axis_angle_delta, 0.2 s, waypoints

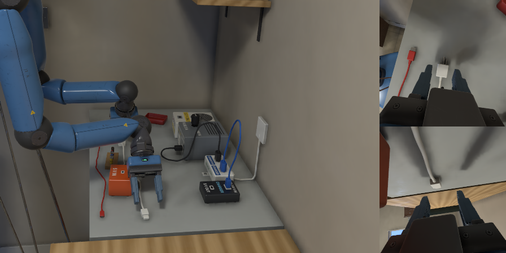R 427 -241 51, 6 -74 -67, 100 8 0, 57. L 380 212 54, -4 47 -88, 100 8 0, 43. Base. Camera 274 -1398 782, 20 90 -39, 98 -19 7

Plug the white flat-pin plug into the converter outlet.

right position: 0.0 0.1 -2.0; rotation: 0.08 0.04 -1.00 0.5
left position: 0.1 0.0 -2.1; rotation: -0.10 -0.18 0.98 0.5
base: 0.0 0.0 0.0
